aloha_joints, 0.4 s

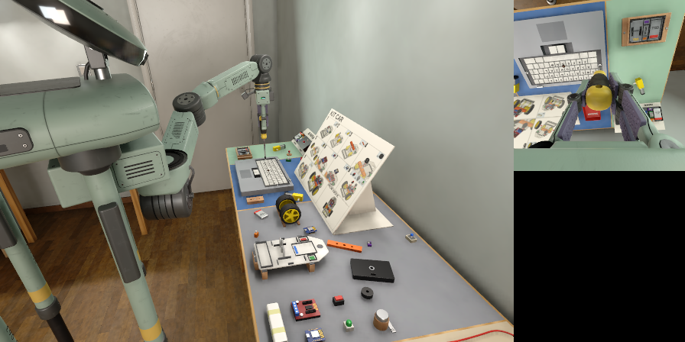R joints -65 112 85 53 74 107 -145, 734 367 189, 0 0 -100, 45 89 0, 31. Torso joints 615. Base. Camera 125 -665 555, 43 79 -44, 86 -50 -5
[-1.130, 1.958, 1.487, 0.931, 1.299, 1.859, -2.528, 0.26, 0.615, 0.000, 0.000, 0.000]

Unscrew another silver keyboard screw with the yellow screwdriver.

[-1.130, 1.960, 1.495, 0.933, 1.291, 1.854, -2.643, 0.18, 0.615, 0.000, 0.000, 0.000]
